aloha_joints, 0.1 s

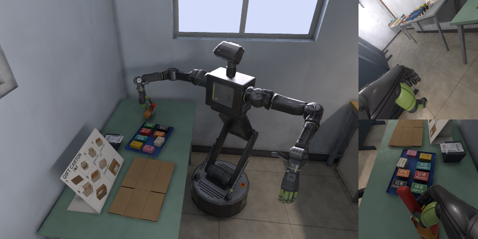R joints -33 74 39 77 102 -97 -22, 259 -551 161, -53 35 -77, 85 26 -47, 15, tips 15 33 123, 18 64 125, 4 63 126, -12 58 121, -28 60 109. L joints 57 97 -74 93 83 -36 16, 408 592 158, 1 1 -100, -97 -25 -1, 46, tips 15 -16 124, 21 -78 125, 4 -77 125, -13 -77 121, -27 -79 109. Torso joints 424. Base. Camera 1341 756 1177, -60 -56 -57, -67 74 -1
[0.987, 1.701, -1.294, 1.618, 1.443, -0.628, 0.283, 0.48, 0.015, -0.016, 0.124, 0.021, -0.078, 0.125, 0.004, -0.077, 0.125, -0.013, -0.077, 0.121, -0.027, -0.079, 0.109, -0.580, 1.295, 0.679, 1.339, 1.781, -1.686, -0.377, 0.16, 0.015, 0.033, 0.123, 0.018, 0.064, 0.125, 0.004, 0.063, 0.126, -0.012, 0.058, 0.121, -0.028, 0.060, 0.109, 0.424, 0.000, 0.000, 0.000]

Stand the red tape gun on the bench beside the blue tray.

[0.987, 1.701, -1.294, 1.618, 1.443, -0.627, 0.282, 0.48, 0.015, -0.016, 0.124, 0.021, -0.078, 0.125, 0.004, -0.078, 0.125, -0.013, -0.077, 0.121, -0.027, -0.079, 0.109, -0.585, 1.261, 0.739, 1.329, 1.793, -1.728, -0.235, 0.01, 0.020, 0.071, 0.102, 0.020, 0.036, 0.114, 0.005, 0.050, 0.120, -0.011, 0.053, 0.119, -0.028, 0.060, 0.109, 0.425, 0.000, 0.000, 0.000]
